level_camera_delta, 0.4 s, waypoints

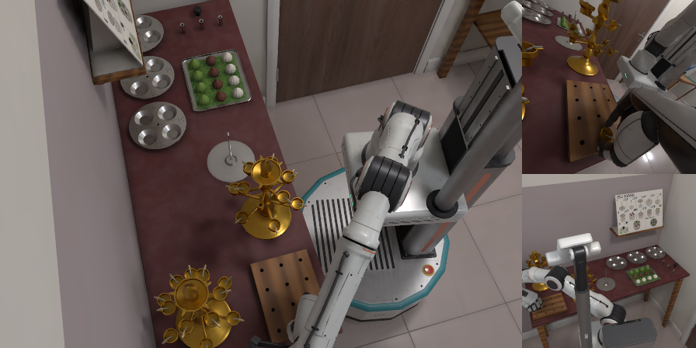R 99 1317 271, -8 100 6, 40 -2 92, 21, tips 21 37 177, 22 97 179, 9 62 105, -14 57 94, -30 56 84. Base. Camera 1358, 0 88 47, 100 0 0

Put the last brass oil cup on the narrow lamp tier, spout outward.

R501502501500500500493t500504500i500494499m500500500r500500500l500500500 B500501500
